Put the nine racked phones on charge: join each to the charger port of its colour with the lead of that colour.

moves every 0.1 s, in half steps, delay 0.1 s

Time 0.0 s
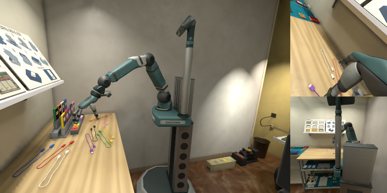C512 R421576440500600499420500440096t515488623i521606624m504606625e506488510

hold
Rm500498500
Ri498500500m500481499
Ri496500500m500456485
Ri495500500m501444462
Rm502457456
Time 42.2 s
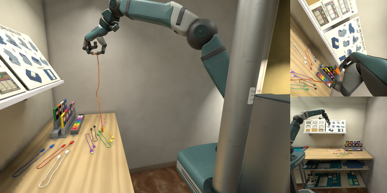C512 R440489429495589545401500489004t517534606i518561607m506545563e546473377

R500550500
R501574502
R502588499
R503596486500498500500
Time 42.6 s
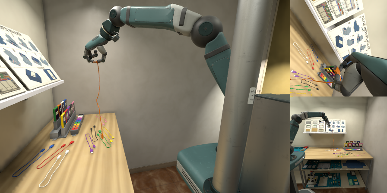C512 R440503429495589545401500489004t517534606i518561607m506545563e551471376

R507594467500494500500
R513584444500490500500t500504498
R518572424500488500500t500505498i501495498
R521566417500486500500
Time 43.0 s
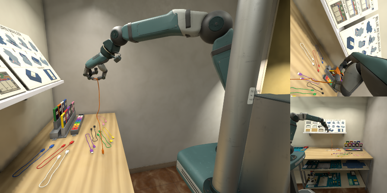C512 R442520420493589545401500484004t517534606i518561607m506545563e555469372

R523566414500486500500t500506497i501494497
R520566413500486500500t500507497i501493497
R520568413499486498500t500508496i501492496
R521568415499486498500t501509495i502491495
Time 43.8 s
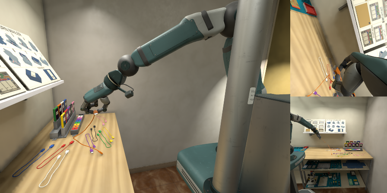C512 R451550385483589542407500463004t516534606i518561608m506545563e565465364

R522576423493490498500
R521578427492494497500
R523580431490496495500
R521582432487500494500
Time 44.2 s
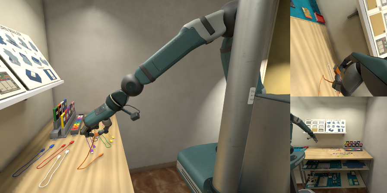C512 R456567370482591537409499458004t516534606i518561608m506545563e562466362

R522586434485502495500
R520586436484504493500
R519586439484506493500
R520586441484506493500
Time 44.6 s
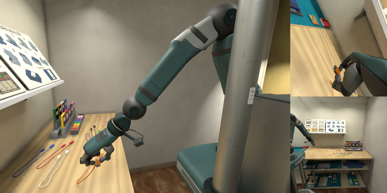C512 R461585356487595527409499460004t516534606i518561608m506545563e553468360

R520582445484508493500
R518580452484510493500
R517578455485510495500
R516574457485510495500
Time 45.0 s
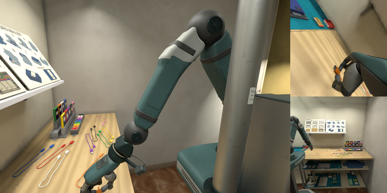C512 R465604345494598516406500466004t516534606i518561608m506545563e540474356

R515572462485510495500
R516568464486510497500t502509496i502492495
R516564464488510496500t501505498i501495497
R516548464490504497500t501504498
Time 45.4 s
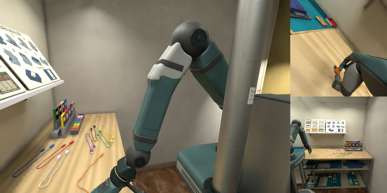C512 R469621336498600505403500474004t517534606i519561607m506545563e526485350

R514532465496498500500i500496498
R513518467500490500500
R509510473505486502500
R507506478511478506500
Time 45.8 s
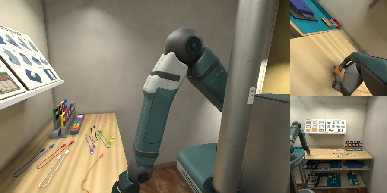C512 R471626329498600505405500468004t517534606i518561607m506545563e523489346

R504502483517470511500
R505502485523462515500
R504502483526458518500
R504504483526458518500
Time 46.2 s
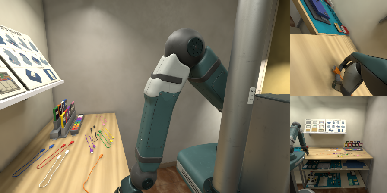C512 R471626327487598517415498447004t517534606i518561607m506545563e523489344

R505504485526460518500
R505502490521468515500
R503502492515476511500
R502502495508488505500
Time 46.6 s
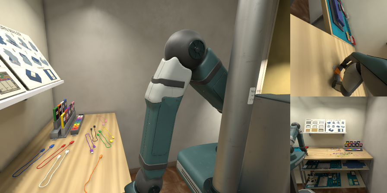C512 R471626325469591527432499427004t517534606i518561607m506545563e523491341

R501500497
R500500500500500500500
R500500500
hold
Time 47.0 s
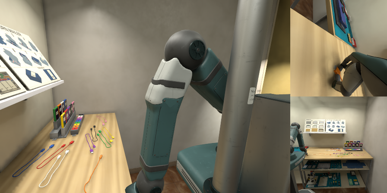C512 R471627324467590528435500424004t517534606i518561607m506545563e523491340

hold
Rt500502499i500498499
Rt500501500i500499500
Rt500498500i500502500
Rt500495501i500504500
Rt500495500i500505500
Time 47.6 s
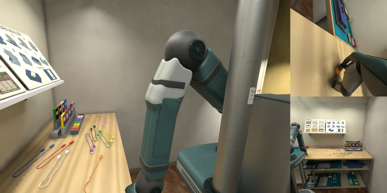C512 R471627324467590528435500424006t517532606i518562607m506545563e523491340

Rm500500501
Rm500499502
Ri499501500
R500486500t500498500i499503500m500499505
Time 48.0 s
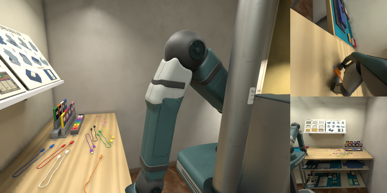C512 R471627324467590528435500424012t517528606i518566607m506544564e523491340

R500464500t500497500i499503500m500500506
R498446505m500500506
R488440513501502502500m500500506
R472450528501506502500
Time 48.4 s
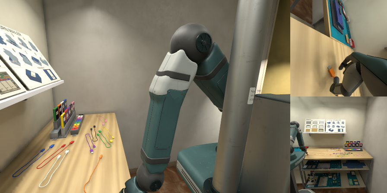C512 R471620325467590529435500424015t517526606i517569607m506544570e528486342

R455468550503512501500m500500503
R442480567503514503500
R439482580504516505500
R439482586504518505500
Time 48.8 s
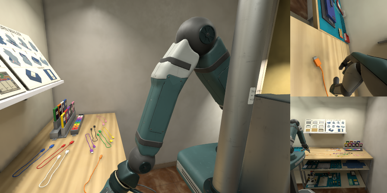C512 R461611336468589533428500430016t517525606i517569607m506544574e530482350

R443482591503518503500
R448482593503516503500
R453484593506516504500
R456484596506516504500
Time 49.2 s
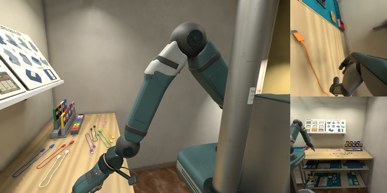C512 R449608355470587539420500440016t517525606i517569607m506544574e528483358

R459484599503516503500
R464484602505516502500
R469482602505516502500
R474484604505516502500
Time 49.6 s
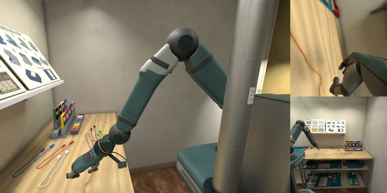C512 R441605373473585545414500449016t517525606i517569607m506544574e527484364

R478484605505516502500
R482484603505516502500
R485484605505514502500
R490486596505514502500
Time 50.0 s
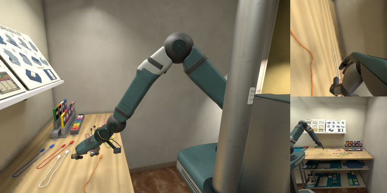C512 R436601398478584551408500460016t517525606i517569607m506544574e526486375

R494490579503510503500
R499494552503506501500
R501496525
hold
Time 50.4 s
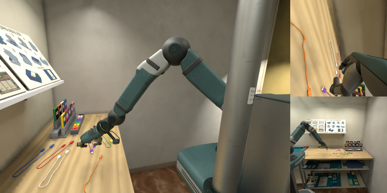C512 R435599412481582554406500467016t517525606i517569607m506544574e526487379

hold
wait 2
R500500500500500500500
B504500500
B512500500
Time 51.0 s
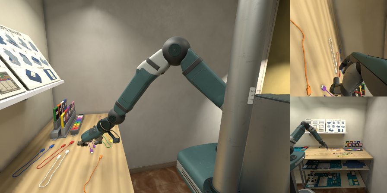C512 R435599413481582554406500467016t517525606i517569607m506544574e526487379

B521500501
B529500502
B536500502
B543500503
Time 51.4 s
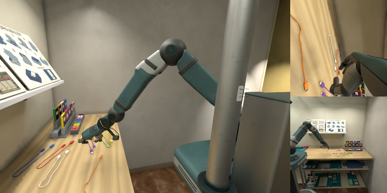C512 R432599422481582554406500467016t517525606i517569607m506544574e523487391

B550500503
B556500503
B561500503
B565500504
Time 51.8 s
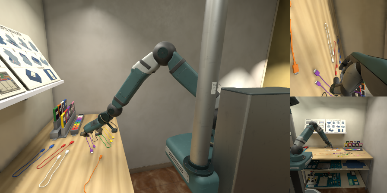C512 R426599443481582554406500466016t517525606i517569607m506544574e517487413

B568500504
B570500504
B571501504
B571501505
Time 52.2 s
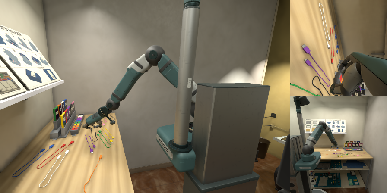C512 R419599466480582554406500465016t517525606i517569607m506544574e511487434

B570500503
B568500502
B565500503
B561500503
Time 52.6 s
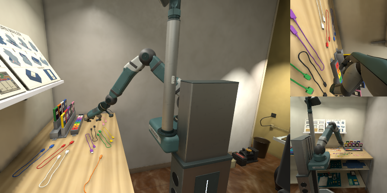C512 R409599497479582553407500464016t517525606i517569607m506544574e501487469

B555500503
B549500503
B543500503
B537500502
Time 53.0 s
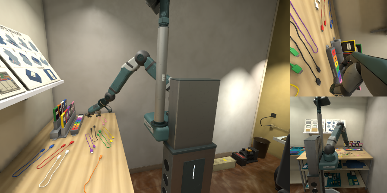C512 R402599518479582553407500463016t517525606i517569607m506544574e494487490

B529500502
B520500501
B512500501
hold
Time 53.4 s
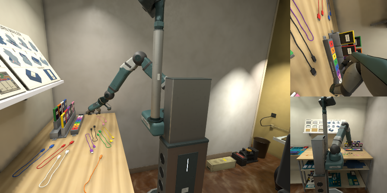C512 R399599528479582553407500462016t517525606i517569607m506544574e492487498

hold
hold
hold
hold
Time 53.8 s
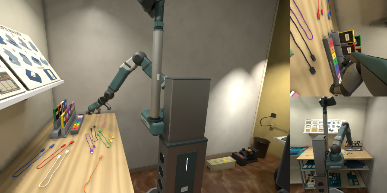C512 R399599528479582553407500462016t517525606i517569607m506544574e492487499

R500526500497502499500
R500552500496504499500
R500572500496504499500
R500576500497502499500
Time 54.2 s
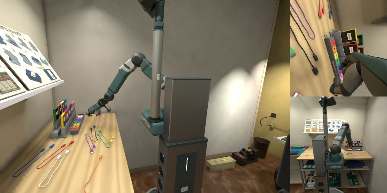C512 R399606528480583552407500464016t517525606i517569607m506544574e487492500

R500568500
R502554499
R502530499
hold
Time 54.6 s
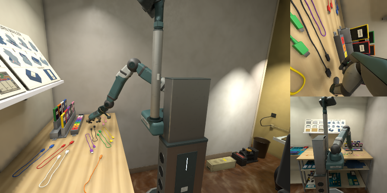C512 R399620528481584551406500465016t517525606i517569607m506544574e481500502

hold
hold
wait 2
R501512497498500501500t501504500i501495500
R503522495t500502500i500498500
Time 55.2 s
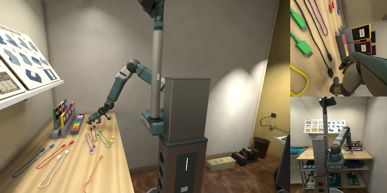C512 R399620528481584551406500465016t517525606i517569607m506544574e481500502

R501526496t500504500i500496500
R501522496t500501500i500499500
R501520497t500502500i500498500
R500520500t500500499
